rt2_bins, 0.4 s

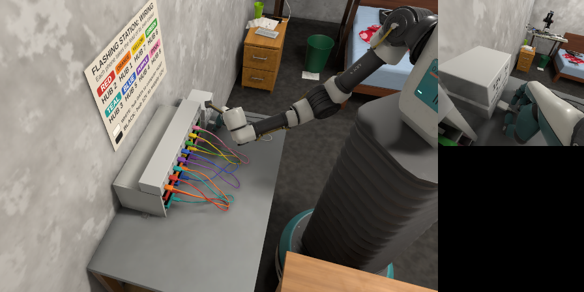R 429 -520 812, 35 -28 -89, -63 -78 0, 11, tips 18 28 107, 18 65 108, 7 44 74, -10 40 66, -21 39 59. Base. Camera 779 344 1768, -25 -60 -76, -92 39 0

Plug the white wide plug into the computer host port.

0 127 129 126 128 128 128 248 128 132 128 129 122 128 128 128 128 128 128 128 128 128 128 128 128 128
